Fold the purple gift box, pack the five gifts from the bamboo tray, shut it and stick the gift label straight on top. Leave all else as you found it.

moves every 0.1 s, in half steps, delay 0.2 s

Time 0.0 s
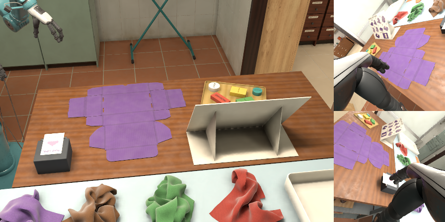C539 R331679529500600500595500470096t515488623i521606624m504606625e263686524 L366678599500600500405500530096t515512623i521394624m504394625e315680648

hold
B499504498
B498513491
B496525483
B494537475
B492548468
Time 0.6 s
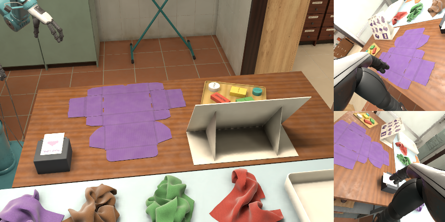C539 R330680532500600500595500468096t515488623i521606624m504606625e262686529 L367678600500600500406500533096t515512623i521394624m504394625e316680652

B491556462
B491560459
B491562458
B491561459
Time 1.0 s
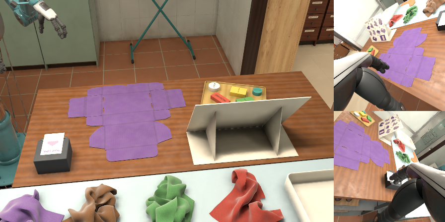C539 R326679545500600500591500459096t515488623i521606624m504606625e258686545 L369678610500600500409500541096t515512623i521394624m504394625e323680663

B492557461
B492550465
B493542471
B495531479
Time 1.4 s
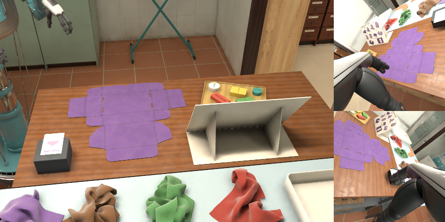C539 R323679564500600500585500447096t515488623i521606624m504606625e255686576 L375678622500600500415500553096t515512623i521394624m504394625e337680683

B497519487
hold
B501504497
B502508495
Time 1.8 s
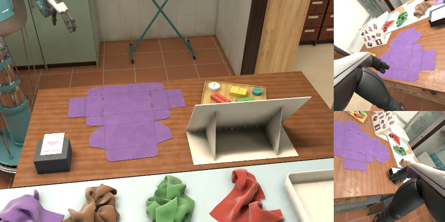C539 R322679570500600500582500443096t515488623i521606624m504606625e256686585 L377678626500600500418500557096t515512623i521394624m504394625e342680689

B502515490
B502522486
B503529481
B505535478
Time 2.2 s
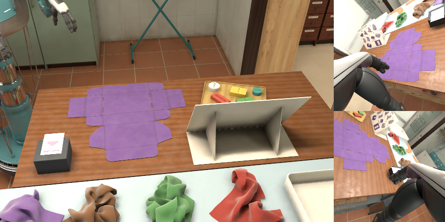C539 R323679572500600500581500442096t515488623i521606624m504606625e257686587 L379678626500600500419500559096t515512623i521394624m504394625e344680689

B506540474
B507544471
B508549468
B508553465
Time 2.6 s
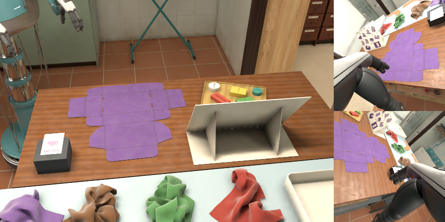C539 R328679581500600500576500435096t515488623i521606624m504606625e263686603 L388678630500600500424500565096t515512623i521394624m504394625e360680697

B509557462
B510560460
B511563458
B511566457
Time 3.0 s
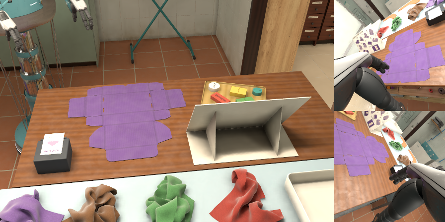C539 R335679592500600500568500427096t515488623i521606624m504606625e274686621 L401678634500600500432500574096t515512623i521394624m504394625e381680703

B511569455
B512570454
B512571453
B512571453
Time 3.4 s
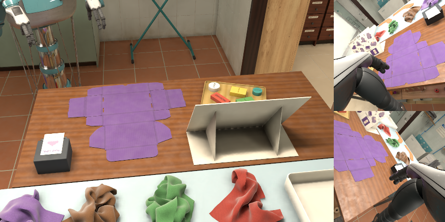C539 R345679603500600500559500419096t515488623i521606624m504606625e285686637 L415678637500600500441500581096t515512623i521394624m504394625e400680707

B512571453
B512571453
B512570454
B512568455
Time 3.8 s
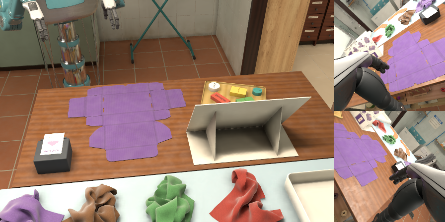C539 R360679615500600500545500411096t515488623i521606624m504606625e309686661 L434678638500600500455500589096t515512623i521394624m504394625e434680710

B511566457
B510563458
B510560460
B509556463
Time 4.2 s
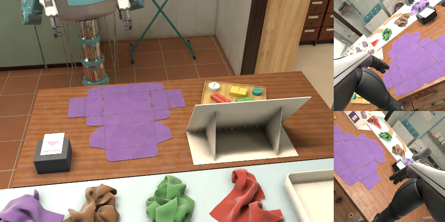C539 R373679624500600500533500405096t515488623i521606624m504606625e329686675 L450678636500600500468500595096t515512623i521394624m504394625e459680707

B508552466
B507548468
B507544471
B506538475
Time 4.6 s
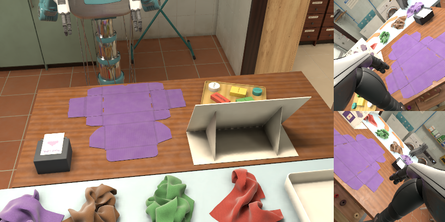C539 R385679629500600500522500403096t515488623i521606624m504606625e346686685 L463678633500600500478500598096t515512623i521394624m504394625e479680703

B505532479
B504527482
B503521486
B501515490
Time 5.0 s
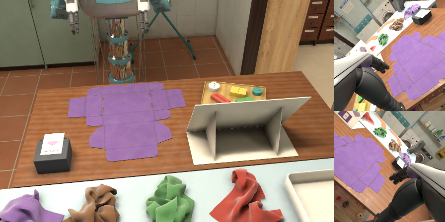C539 R392679632500600500516500401096t515488623i521606624m504606625e358686690 L470678630500600500485500599096t515512623i521394624m504394625e492680699

B501509495
hold
hold
hold
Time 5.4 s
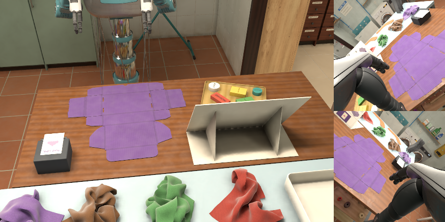C539 R395679633500600500514500401096t515488623i521606624m504606625e361686692 L473678630500600500487500599096t515512623i521394624m504394625e495680698

hold
hold
hold
hold
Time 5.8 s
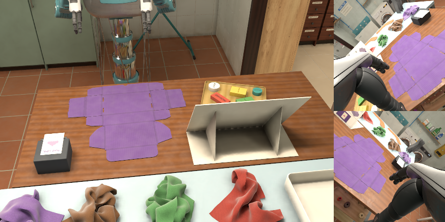C539 R395679632500600500514500401096t515488623i521606624m504606625e361686692 L473678630500600500487500599096t515512623i521394624m504394625e495680698

hold
R500504500 L500504500
R500512500e500512500 L500512500e496512500
R500522500e501524498 L500522500e494526499
R500532500e503536495 L500532500e495536497
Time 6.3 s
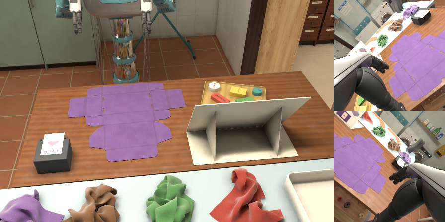C539 R395680632500600500514500401096t515488623i521606624m504606625e361687692 L473679630500600500487500599096t515512623i521394624m504394625e495681698

R501540498e504542497 L501540498e495544497
R500550500e501548503 L500550500e495550502
R500558500e498550508 L500558500e494552506
R500552500e498548504 L500552500e496550503
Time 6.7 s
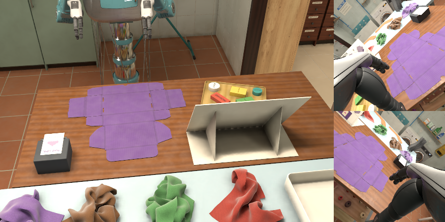C539 R395688632500600500514500401096t515488623i521606624m504606625e361693692 L473686630500600500487500599096t515512623i521394624m504394625e494688698

R500544500e498544495 L500544500e496546498
R500540500e493542492 L500542500e496546495
R500544500e485540490 L498544499e497546496
R500546500e477538487 L498546499e497546496
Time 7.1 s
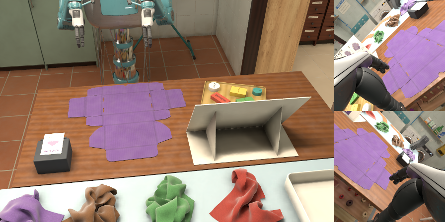C539 R395698632500600500514500401096t515488623i521606624m504606625e361703692 L473696630500600500487500599096t515512623i521394624m504394625e494698699

R498546499e473536487 L500546500e497548496
R500542500e475536484 L500544500e496546495
R500542500e475536484 L500544500e497546494
R500544500e475536484 L500544500e497548494
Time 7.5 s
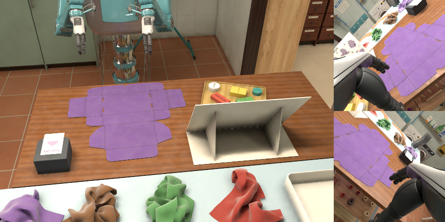C539 R395709632500600500514500401096t515488623i521606624m504606625e355713689 L472707630500600500487500599096t515512623i521394624m504394625e493711698

R500546500e476536485 L500546500e497548494
R500546500e477536483 L500544500502500501500e497548494
R500544500e477536483 L500544500e497548494
R501544498e477534483 L500544500e496548495
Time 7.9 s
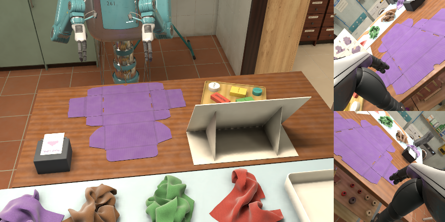C539 R395718632500600500514500401096t515488623i521606624m504606625e350721686 L472717630500600500487500599096t515512623i521394624m504394625e492721697

R500542500e480534482 L500542500e496546495
R500544500e479534484 L500544500e487550499
R500544500e479534484 L500544500e469552503
R499544497e480532482 L500542500e459552505
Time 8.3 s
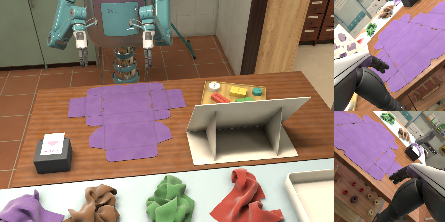C539 R395726632500600500514500401096t515488623i521606624m504606625e346726684 L472725630499600501487499599096t515512623i521394624m504394625e492729696

R499544497503500499500e489536483 L500540500e462548502
R500542496504500500500e500540484 L500534500498500499500e469544494
R502534496e505538482 L500524500e476538489
R501520498e504524489 L500512500e484522491
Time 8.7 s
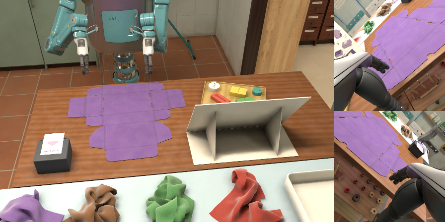C539 R395737632499600502514502401096t515488623i521606624m504606625e343736680 L472734630499600500487500599096t515512623i521394624m504394625e483742696

hold
hold
hold
hold
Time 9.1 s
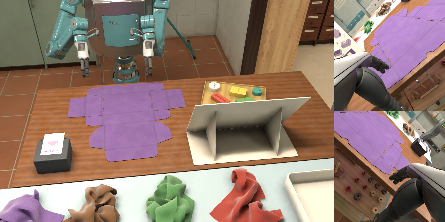C539 R395739632499600502514502401096t515488623i521606624m504606625e343739678 L472735630500600500487500599096t515512623i521394624m504394625e481745695

L500502500
R499502497t500501501i500499501m500498500 L501500498t500499500i500501500m500502500
R503500465496500500500t500507501i500493501m500493500 L515502469494500499500t500493501i500507501m500507500e532498488
R507500424488500498500t500511501i500488501m500488500 L533502431486500497500t500489501i500512501m500512500e574492474
R512498399483498498500t500515501i500486501m500488500 L546504409481498497500t500485501i500514501m500512500e595484468
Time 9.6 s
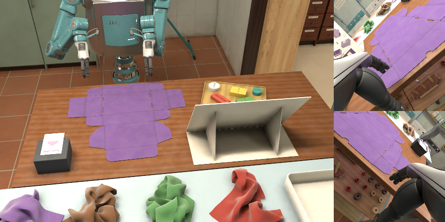C539 R395739631499600502514502401096t515489623i521604625m504605625e343738677 L473735629500600499487500599096t515511623i521396625m504395625e483744694

R512498395483498498500t500513500i500488500m500488500 L548502405480498498500t500487500i500512500m500512500e600476468
R510498394481500497500t500512500i500489500m500488500 L545502406480500498500t500488500i500511500m500512500e598470472
R510500394481500497500t500513500i500490500m500488500 L546502404480500498500t500487500i500511500m500512500e590464474
R510498394481500497500t500513500i500489500m500488500 L549504403479500497500t500487500i500511500m500512500e564466478
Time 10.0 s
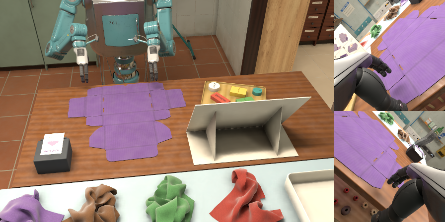C539 R397739610501600491514491401068t515505624i521588626m504590625e345736671 L482736610503599487486513598069t515495624i521412626m504410625e503739687

R510498394481498497500t500511500i500488500m500488500 L548504405479498497500t500489500i500512500m500512500e534474480
R510500394480498496500t500509500i500488500m500488500 L546502404478498499500t500491500i500512500m500512500
R509500396479498497500t500509500i500488500m500488500 L546502404478500499500t500491500i500511500m500512500
R511498397480500498500t500509500i500494500m500495500 L546502404479500497500t500491500i500506500m500505500
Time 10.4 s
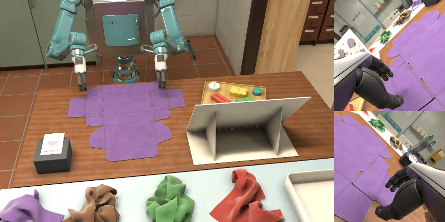C539 R399738587503598479515479403040t515520624i521574626m504575625e350732665 L491736590505596474486526595040t515481624i521426626m504425625e512733682

R512498395481500497500t500503500i500496500m500495500 L546504404480500496500t500497500i500504500m500505500
R510500394480498496500t500501500m500499500 L546504404479500497500t500497500
R510500394480498496500t500503499i500496499m500497499 L545504406479498497500t500497499i500504499m500503499
R512498395481500497500t500501500i500499500m500499500 L530502437t500499500i500501500m500501500
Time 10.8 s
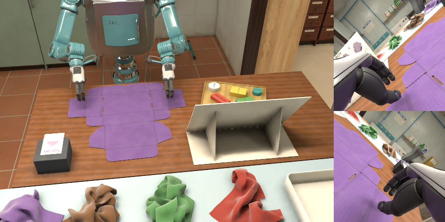C539 R401738568505595469514468406023t515528625i521565626m504567625e355729659 L500737572506593463486538592024t515473625i521435626m504434625e512729677

R511498397481500497500t500502500 L511500472494500499500t500499500
R509498430485500499500
Ri500501500 Li500499500
R500500496 L499500502
